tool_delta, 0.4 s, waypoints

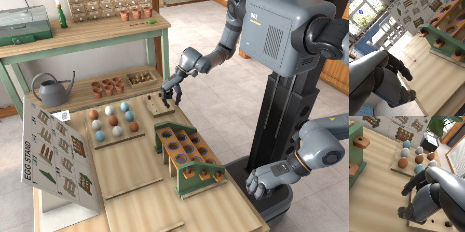R -25 702 948, 8 98 -16, -99 6 -16, 13, tips 16 26 123, 25 67 125, 6 43 74, -13 40 66. L 231 658 446, -13 99 -3, 98 13 14, 10, tips 17 -27 123, 25 -64 125, 6 -44 75, -13 -40 66. Base. Camera 812, -1 63 77, 100 2 0

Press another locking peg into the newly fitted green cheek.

R344530470500497495501t499500500i500501500m500500499r500500501 L500500500500500500499t500500500i500499500m500500500r500500500 B500500500
